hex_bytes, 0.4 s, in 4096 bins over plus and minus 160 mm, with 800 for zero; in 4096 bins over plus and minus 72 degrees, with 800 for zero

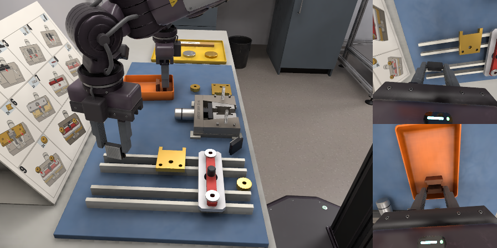R -55 399 773, 0 100 0, -6 0 100, 39. L -128 347 417, 1 100 0, 96 -1 -26, 39. Base. Camera 450, 1 59 81, 100 -2 0

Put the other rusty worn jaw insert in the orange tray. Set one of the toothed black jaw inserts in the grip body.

7F880283E8038028058B68008097FA800800800BB2800800800
